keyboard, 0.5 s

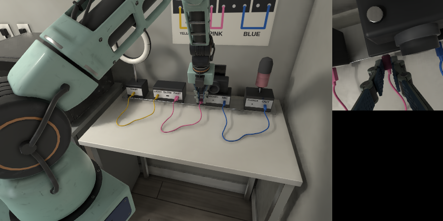R 127 476 764, 9 94 32, 96 1 -28, 16. Camera 539, -4 57 82, 100 6 0

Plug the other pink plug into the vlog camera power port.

> a3 s8 x16
